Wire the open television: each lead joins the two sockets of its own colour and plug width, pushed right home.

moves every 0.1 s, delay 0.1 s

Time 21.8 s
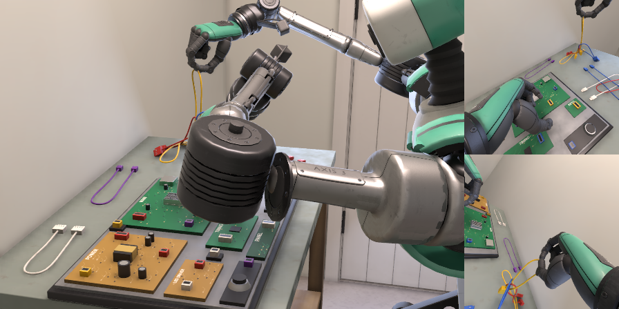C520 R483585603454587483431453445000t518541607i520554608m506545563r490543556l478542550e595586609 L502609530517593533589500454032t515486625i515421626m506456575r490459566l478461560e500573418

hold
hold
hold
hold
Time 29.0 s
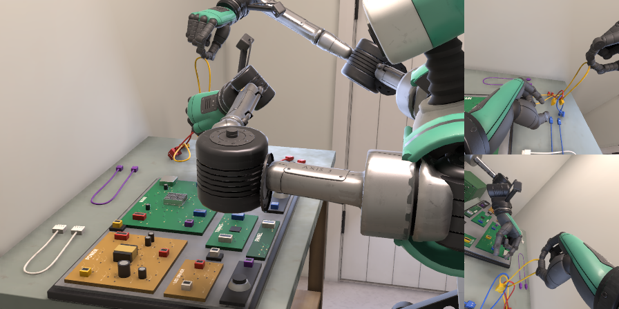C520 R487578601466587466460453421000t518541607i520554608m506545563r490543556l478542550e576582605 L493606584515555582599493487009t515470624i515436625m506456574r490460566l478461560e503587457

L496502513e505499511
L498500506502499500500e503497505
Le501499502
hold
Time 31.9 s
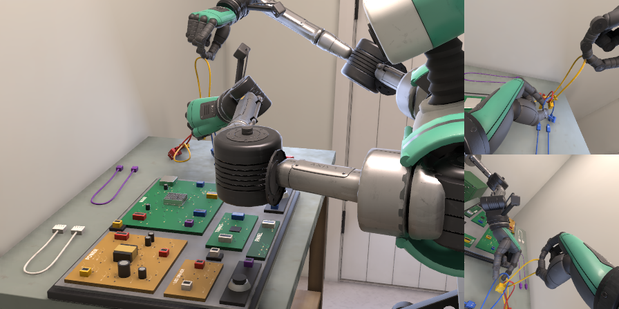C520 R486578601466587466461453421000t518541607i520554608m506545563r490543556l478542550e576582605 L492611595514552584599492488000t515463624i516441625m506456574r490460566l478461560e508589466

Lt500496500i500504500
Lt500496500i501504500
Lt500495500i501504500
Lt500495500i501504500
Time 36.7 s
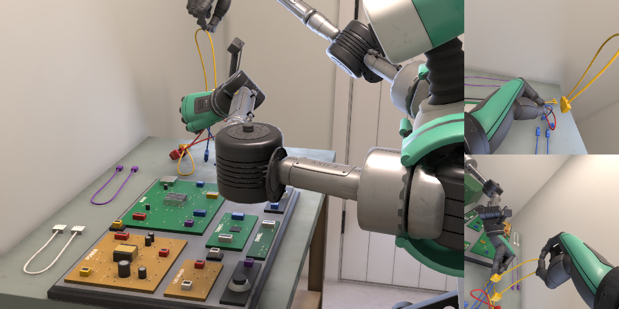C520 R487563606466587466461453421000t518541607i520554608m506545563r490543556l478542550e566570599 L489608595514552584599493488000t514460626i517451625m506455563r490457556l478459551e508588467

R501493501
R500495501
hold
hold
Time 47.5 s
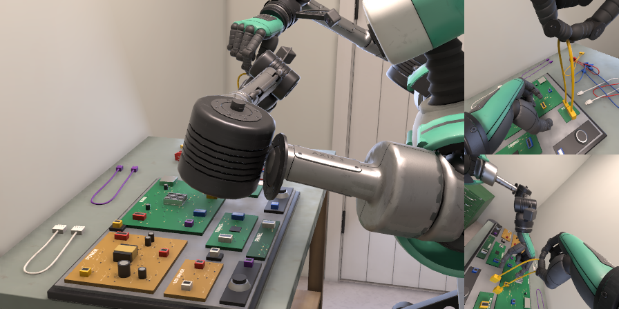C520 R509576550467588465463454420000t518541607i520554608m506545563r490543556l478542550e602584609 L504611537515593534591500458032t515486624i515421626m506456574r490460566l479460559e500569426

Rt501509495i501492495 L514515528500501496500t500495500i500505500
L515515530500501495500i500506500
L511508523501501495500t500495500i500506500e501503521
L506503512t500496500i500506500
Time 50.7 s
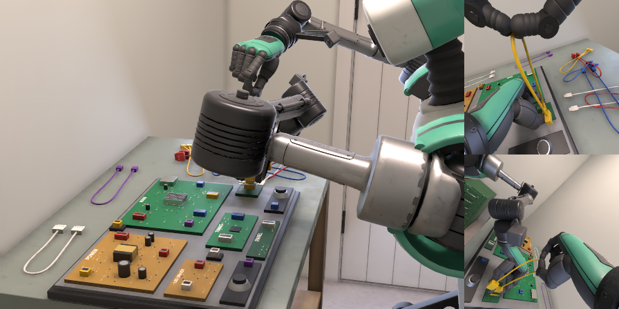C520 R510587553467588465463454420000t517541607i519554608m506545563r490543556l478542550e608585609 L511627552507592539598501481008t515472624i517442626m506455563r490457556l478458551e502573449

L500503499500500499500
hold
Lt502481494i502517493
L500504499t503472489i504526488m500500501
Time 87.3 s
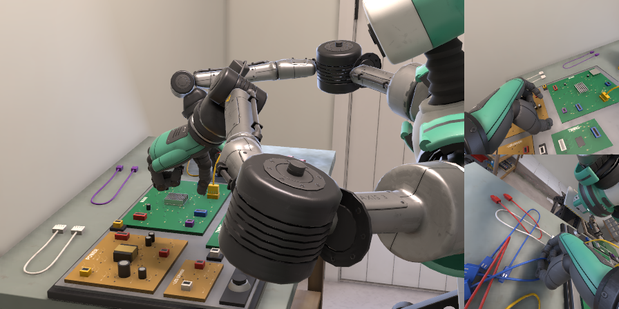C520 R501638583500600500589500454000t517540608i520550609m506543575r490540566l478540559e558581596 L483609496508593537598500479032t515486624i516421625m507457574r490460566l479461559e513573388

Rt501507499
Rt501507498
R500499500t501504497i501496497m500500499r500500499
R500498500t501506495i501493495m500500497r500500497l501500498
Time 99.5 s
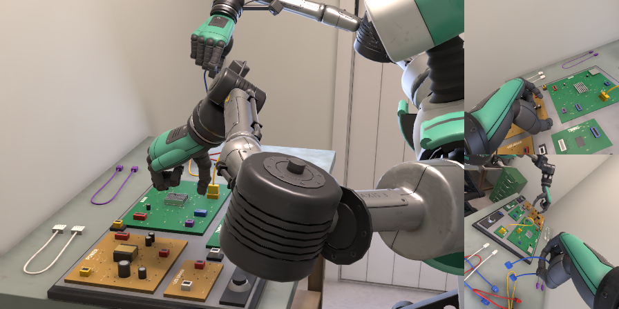C520 R493584589482598488477484404000t517542607i519551608m507545563r490543556l478542551e580564603 L483610496508593536598500478032t515486624i516421625m507457574r490460566l479461559e513573388

R499468480494499502500e494498497 L499500503500503500500
R499466473493499502500e493502498 L499501503500504500500
R499466467492499502500e494502498 L499501504500505500500
R499468461491498503500e493503499 L499500505500505500500
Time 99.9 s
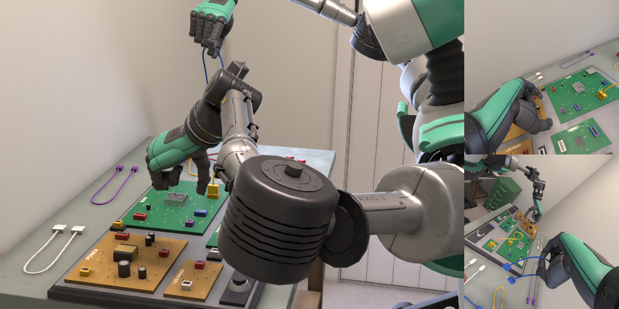C520 R492571579480596478479474406000t517542607i519551608m507545563r490543556l478542551e577564602 L483610498510593536596500473032t515486624i516421625m507457574r490460566l479461559e512574388

R500474456491498503500e492510501 L500501505500505500500
R499481452491498503500e492510501 L500501505500505500500
R498488448490499502500e494509501 L499502505500505500500
R498498445490499502500e494515503 L499503505500505500500
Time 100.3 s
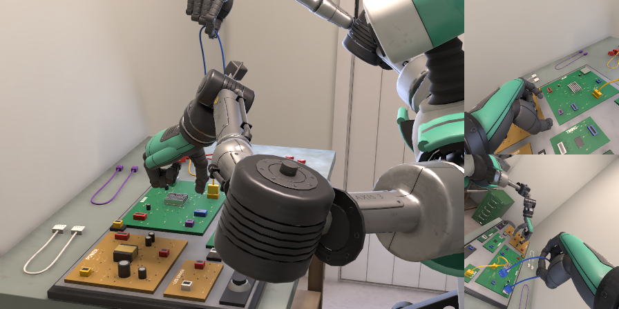C520 R492560559477591466483462409000t517542607i519551608m507545563r490543556l478542551e574568602 L482611500513593535594500465032t515486624i516421625m507457574r490460566l479461559e511575390

R498504445490498503500e493518501 L498499505500505500500
R499512448490498503500e494519502 L499501504500505500500
R499519450490498503500e494523502 L500501505500505500500
R499525455491499502500 L499501505500505500500
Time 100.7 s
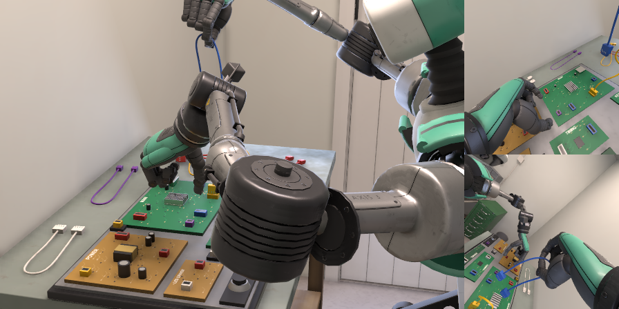C520 R491563536475585453486449415000t517542607i519551608m507545563r490543556l478542551e572576603 L482611502516593534591500458032t515486624i516421625m507457574r490460566l479461559e510575391

R498530460491499502500 L499501505500505500500
R499531467492499502500e495526500 L500501504500504500500
R500531473493499502500 L500500503500503500500
R500528480494499502500 L499500503500503500500
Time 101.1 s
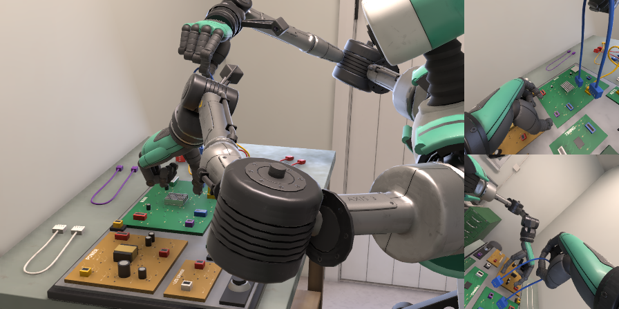C520 R490575519474578443489439421000t517542607i519551608m507545563r490543556l478542551e570586603 L482612504518593532588499452032t515486624i516421625m507457574r490460566l479461559e509576392

R500524485495499501500e498521499
R500517490497499501500e498518498 L500500501500502500500
R500512494e499510499 L500500501
R501505497499500500500
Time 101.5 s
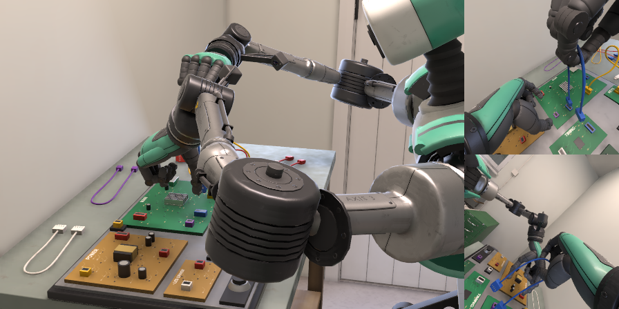C520 R490584513474574438491434425000t517542607i519551608m507545563r490543556l478542551e569593602 L481612505519593532586499449032t515486624i516421625m507457574r490460566l479461559e509576393

hold
hold
hold
hold
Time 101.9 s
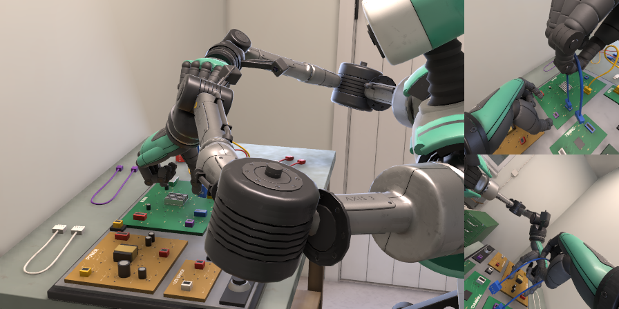C520 R490585513474574438491434426000t517542607i519551608m507545563r490543556l478542551e569593602 L481612505519593532586499449032t515486624i516421625m507457574r490460566l479461559e509576393

hold
hold
hold
hold
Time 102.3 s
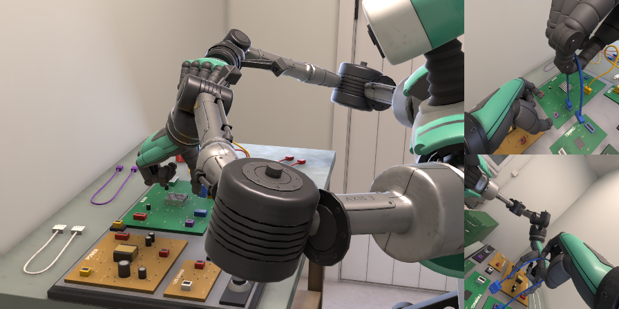C520 R490585513474574438491434426000t517542607i519551608m507545563r490543556l478542551e569593602 L481612505519593532586499449032t515486624i516421625m507457574r490460566l479461559e509576393

hold
hold
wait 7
L505504509499501500500t500494500i500505500
L510509519498502499500
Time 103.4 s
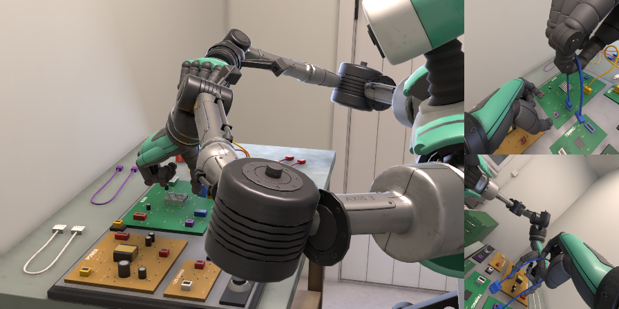C520 R490585513474574438491434426000t517542607i519551608m507545563r490543556l478542551e569593602 L482612506519593531586499449031t515485624i516422625m507457574r490460566l479461559e508576394

Ri502490494 L512512523497502499500t500494500
L512511522497502499500t500496500i500505500e491496521
Rt502510494 L513509521497503499500t500496500
L513505519498502499500t500496500i500505500
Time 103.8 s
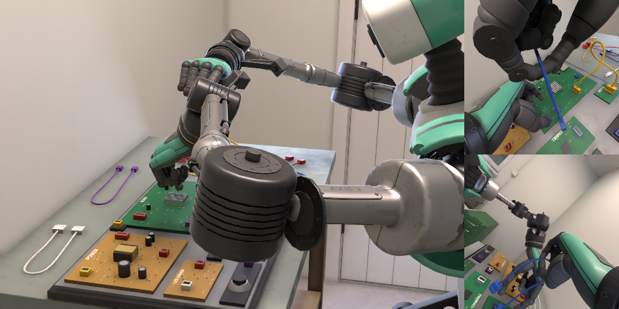C520 R490585513474574438491434426000t517541607i519551608m507545562r490543556l478542551e569593602 L487617516522594526584495446021t515478624i516428625m507457574r490460566l479461559e504575403

L508503511t500496500i500505500
L503501504499500500500t500496500
Lt499496500i499505500
L500499499t500496500i500505500
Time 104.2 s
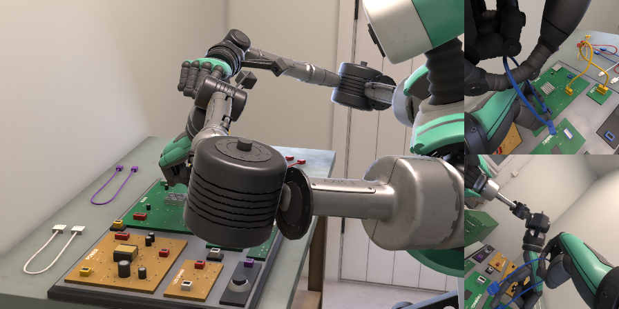C520 R490585513474574438491434426000t517541607i519551608m507545562r490543556l478542551e569593602 L489618519523594524584494445014t515474625i515433625m507457574r490460566l479461559e503575407

Lt500495500i500505500
R500500500 Lt500495500i500505500
R499501499 L500501499501497501500t500495500i500505500
R499503498 L499502497502493501500t500498499i500503499
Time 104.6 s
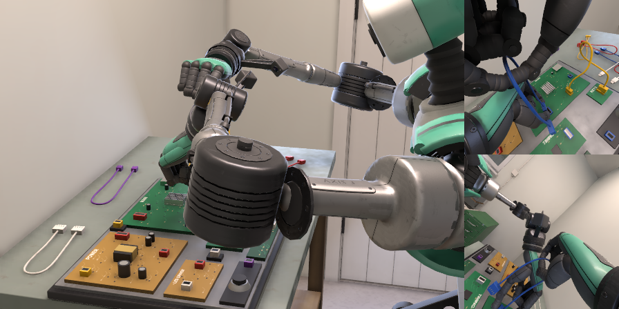C520 R490585513474574438491434426000t517541607i519551608m507545562r490543556l478542551e569593602 L489618518522594525585495447008t515470625i515437626m507457574r490460566l479461559e503575407

R498505496 L499504495503488501500t501493497i502508497m500500498r500500498l500500499
R498506495 L499506494503484502500t501487496i502513495m500500497r500500497l501500497
R498507495 L500506495503482502500t501485496i502513496e500497501
R498507496 L499505495503483502500t501486496m500500497r500500497
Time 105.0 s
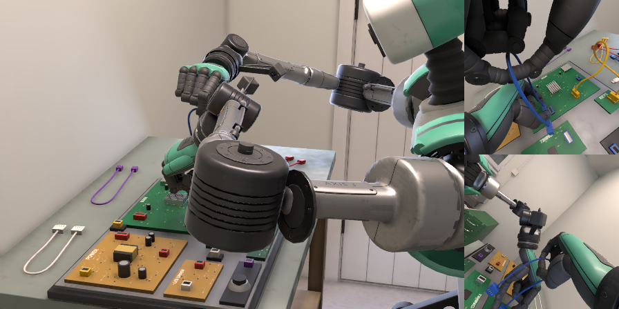C520 R489588511474574438491434426000t517541607i519551608m507545562r490543556l478542551e568594602 L488621516514593533594498466006t515469624i515439625m507456572r490460563l479461557e503575406

R498505497 L499504496502486502500i502513496m500500497r500500497l501499497
R499503498 L499503497502490501500t501486496i502514495m500500497
Lm500500497r500500497
R500500499 Lm500500497r500499497l500500498
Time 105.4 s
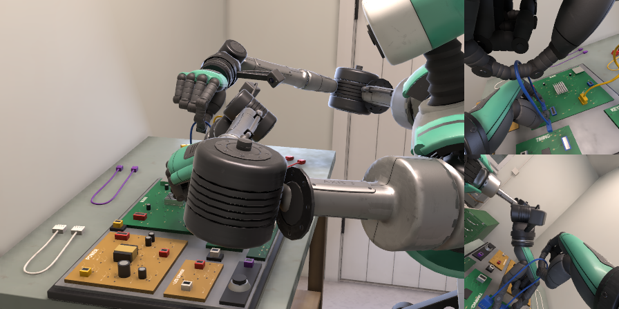C520 R488590510474574438491434426000t517541607i519551608m507545562r490543556l478542551e568595601 L488622515507592537598501481006t515469624i515439625m507456569r490460560l479460554e503575406

hold
Lm500500497r500499498l500499498
hold
Lm500500497r500499498l500499499
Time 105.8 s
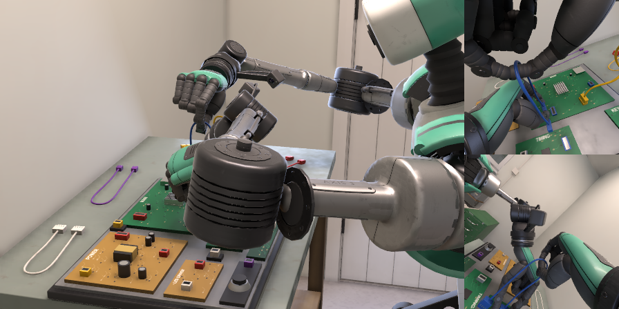C520 R488590510474574438491434426000t517541607i519551608m507545562r490543556l478542551e567595601 L488622515507593537598501480006t515469624i515439625m507456565r490459558l479459552e503575406

hold
hold
L501499500500499500500m500499499r499499499l500499499
hold
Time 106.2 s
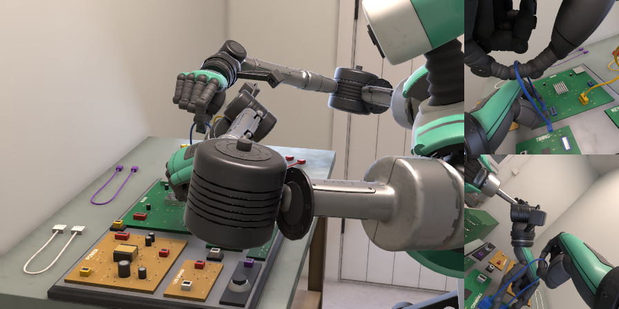C520 R488590510474574438491434426000t517541607i519551608m507545562r490543556l478542551e567595601 L488622515507593537598500481006t515469624i515439625m507456563r490458556l478459551e503575407

hold
hold
R502501504 L502501504500501500500
R504502508 L503503508499502500500
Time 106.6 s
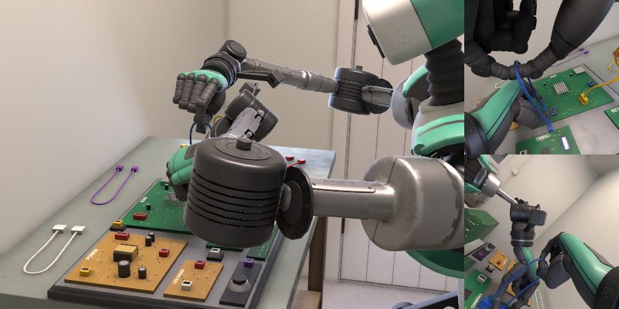C520 R489590510474574438491434426000t517541607i519551608m507545562r490543556l478542551e568595602 L488622516507593537598501481007t515469624i515439625m507455563r490458556l478458551e502575407

R505503511 L504504510499503500500
R504503510 L504504510
R502505506 L503506506500501500500
R501507501 L501507502
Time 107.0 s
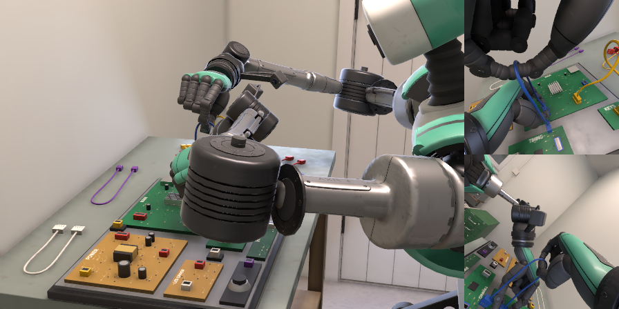C520 R490592514474574438491434426000t517541607i519551608m507545562r490543556l478542551e571596603 L490624520508593536598500478007t515469624i515439625m507455563r490458556l478458551e501576411

R500507499 L500508499
R500505500 L500507499
hold
Le500498499
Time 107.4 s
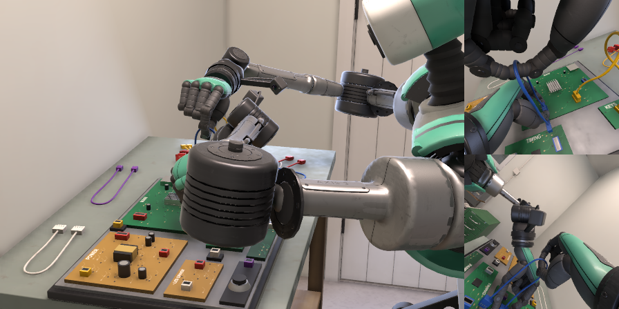C520 R490594514474574438491434426000t517541607i519551608m507545562r490543556l478542551e571597603 L490626520508593536597501478006t515469624i515439625m507455563r490458556l478458551e501577411

hold
hold
hold
hold
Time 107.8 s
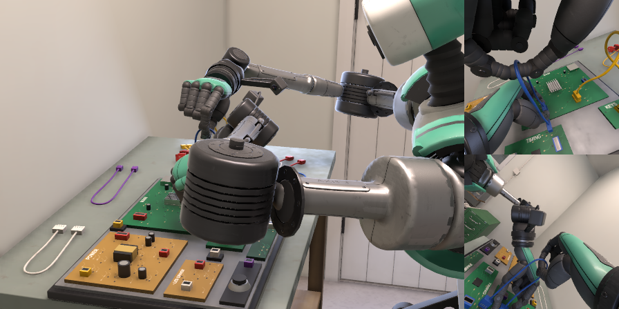C520 R490594514474574438491434426000t517541607i519551608m507545562r490543556l478542551e571598603 L489626519508593536597500478006t515469624i515439625m507455563r490458556l478458551e501576411

L500504500
L500507499t502478492i504521492r500499500l500500501
L501508499t503472489i505527488
L501509499t503471488i505528487
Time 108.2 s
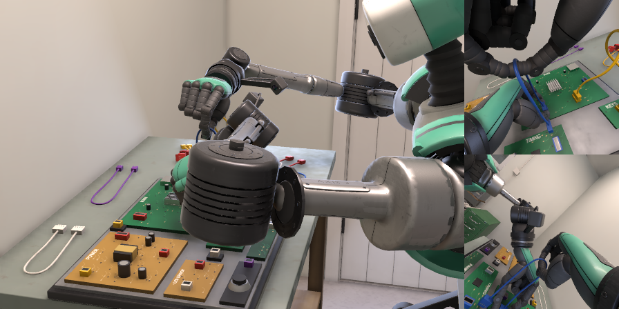C520 R490594514474574438491434426000t517541607i519551608m507545562r490543556l478542551e571597603 L490627519508593537598501478006t516468624i517439625m507455563r490457556l478458551e501577411

Ll501500500
R500500500
hold
hold
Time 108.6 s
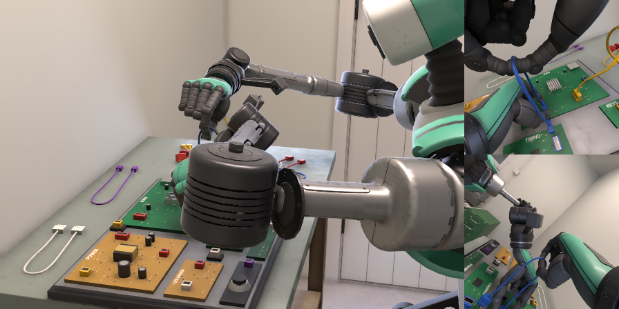C520 R490594514474574438491434426000t517541607i519551608m507545562r490543556l478542551e571598603 L490628519508593537597501478005t516468624i517439625m507455563r490457556l478458551e501577411

hold
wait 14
L501504500t501481494i503519493
L501502500t500496499i500505499
L500500499t500501500i499500500
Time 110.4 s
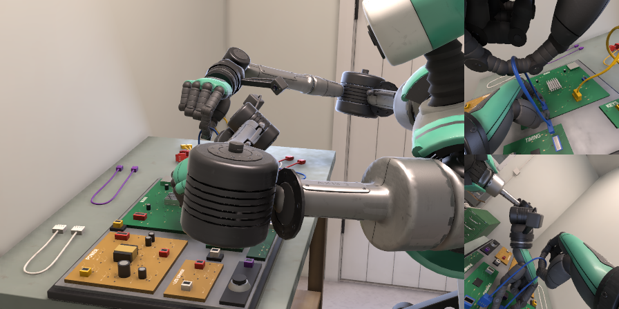C520 R490594514474574438491434426000t517541607i519551608m507545562r490543556l478542551e571598603 L490628519508593536598501478006t516468624i518439625m507455563r490457556l478458551e501577411

L500498498t500501500i499499500
L500495494t500502500i500498500
L501492489i500498500
L504489482t499506500i499494500m500501503r500501502l500501501
